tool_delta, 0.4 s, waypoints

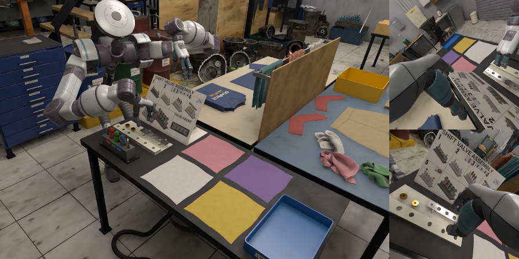R -228 794 1321, 0 100 -1, 65 1 76, 54, tips 21 21 153, 30 95 155, 6 95 154. L -50 597 1546, 0 100 0, -54 0 84, 119, tips 22 14 152, 30 -130 154, 6 -130 154. Base. Camera 941, 3 53 85, 100 -5 0

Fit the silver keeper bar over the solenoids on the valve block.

R500563547499500500501t500500500i500500500m500500500 L500500500 B500500500
